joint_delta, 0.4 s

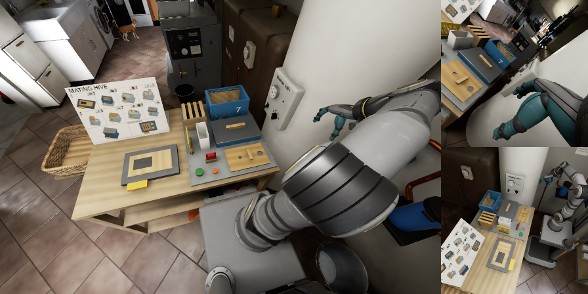R joints 45 -9 -24 107 33 70 -78, 265 -282 315, 0 0 -100, 100 0 0, 72, tips 13 -3 105, 18 81 106, 3 82 105. Torso joints 533. Base. Camera 9 141 695, 56 -14 -81, -24 -97 0

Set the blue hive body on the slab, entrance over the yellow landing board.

R436466600559497381624467t500516500i500482500m500481500 B500500500
